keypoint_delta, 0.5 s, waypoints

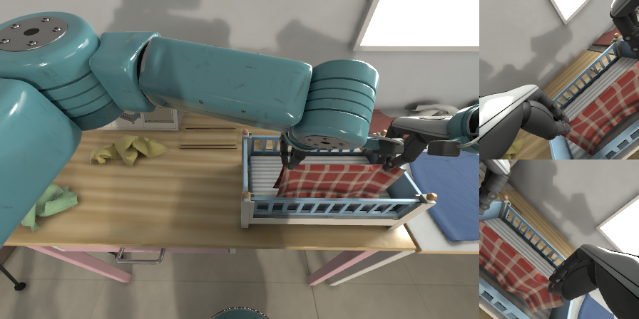R 310 303 262, 0 100 0, 1 0 100, 0, tips 15 35 125, 22 49 125, 2 49 126. L 108 301 266, 0 100 0, 0 0 -100, 0, tips 16 -35 125, 21 -49 125, 4 -45 123. Base. Head 0 49. Camera 1297, 0 75 66, 100 0 0

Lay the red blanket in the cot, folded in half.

R501508494500500499500500499t503533485i496480490m504488493 L500508493500500500500500500t504461480i496525486m501506496
